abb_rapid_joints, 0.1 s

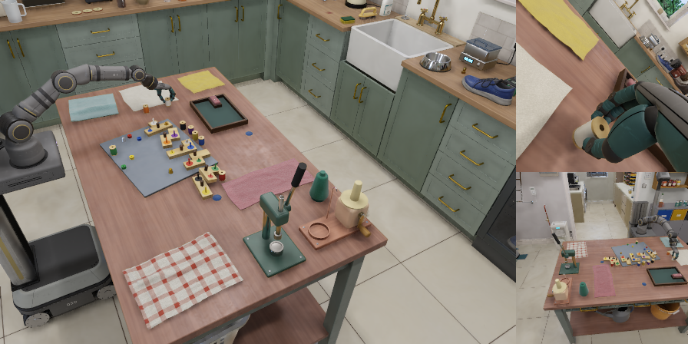R joints -19 56 -20 50 9 33 10, 720 105 48, 12 -1 -99, 99 -3 12, 21, tips 12 23 104, 20 56 105, 6 57 106. Torso joints 522. Base. Camera 243 -1625 1084, 39 65 -65, 88 -48 4
MoveAbsJ [-19.1,55.5,-19.6,50.3,9.3,32.9,10.0], vmax, fine, tool0;
g_MoveTo 21.3;
Set_thumb [12.2,22.8,104.0];
Set_index [20.1,56.4,104.9];
Set_middle [5.6,57.1,105.5];
Set_torso [521.6];
Set_base [0.0,0.0,0.0];

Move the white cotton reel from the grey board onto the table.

MoveAbsJ [-19.3,56.4,-19.4,51.7,9.4,30.4,10.2], vmax, fine, tool0;
g_MoveTo 6.7;
Set_thumb [12.1,28.7,103.1];
Set_index [19.2,54.4,105.0];
Set_middle [5.3,53.0,104.1];
Set_base [-0.1,0.0,0.0];
